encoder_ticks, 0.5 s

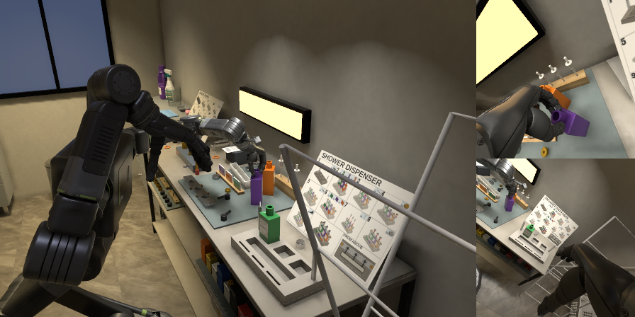R joints 132 74 -57 106 -67 111 -161, 323 -343 431, 0 0 -100, 89 45 0, 96, tips 15 -12 123, 21 106 124, 4 106 125, -13 107 122, -28 104 102. L joints 96 45 -78 104 53 -104 92, 560 252 154, 0 0 -100, -75 -66 0, 22, tips 15 -28 124, 24 -65 126, 6 -65 125, -10 -40 66, -21 -39 60. Torso joints 190. Base. Camera 415 -1051 736, 5 93 -37, 100 -6 -2
3549,2886,1401,3252,1287,3315,215,96,15,-12,123,21,106,124,4,106,125,-13,107,122,-28,104,102,3142,2557,1160,3231,2651,860,3094,22,15,-28,124,24,-65,126,6,-65,125,-10,-40,66,-21,-39,60,190,0,0,2048

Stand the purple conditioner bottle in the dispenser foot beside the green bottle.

3550,2887,1401,3252,1288,3315,215,96,15,-12,123,21,106,124,4,106,125,-13,107,122,-28,104,102,3152,2556,1167,3230,2658,850,3088,1,20,-67,105,20,-44,118,5,-46,116,-10,-40,60,-20,-39,56,190,0,0,2048
